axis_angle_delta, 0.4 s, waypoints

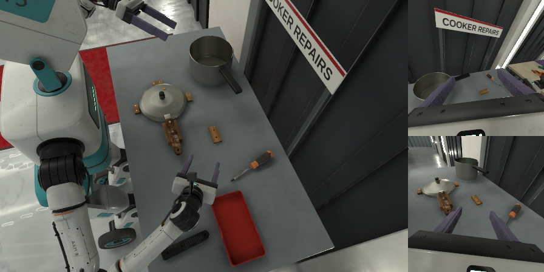R 441 -232 120, 45 74 -50, 83 -55 -6, 84. L 436 175 360, 77 -53 -37, -40 -84 37, 128. Base. Camera 301 -604 971, 17 48 -86, 95 -30 2

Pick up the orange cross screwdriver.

right position: 10.8 -2.2 -2.0; rotation: -0.19 0.01 -0.98 27.5; gripper: 6.2
left position: 0.0 0.0 0.0; rotation: -0.41 0.09 -0.91 0.1
